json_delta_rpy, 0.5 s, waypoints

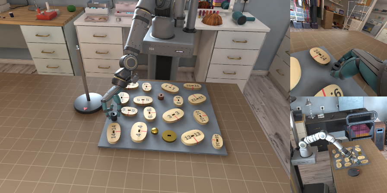R 669 -106 28, 41 28 -87, 57 -82 0, 12, tips 13 21 104, 13 55 106, 6 37 62. Base. Camera 1179 116 549, -77 -15 -62, -20 98 1

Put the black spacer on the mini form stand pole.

{"arm": {"position": {"x": -24.9, "y": -14.2, "z": 93.5}, "rotation": {"roll": 0.4, "pitch": 0.1, "yaw": 9.7}, "grip": 0.00, "thumb": {"thumb_x": 1.0, "thumb_y": 16.7, "thumb_z": -4.3}, "index": {"index_x": 2.1, "index_y": -16.1, "index_z": -5.4}, "middle": {"middle_x": -0.2, "middle_y": 0.1, "middle_z": -4.8}}}
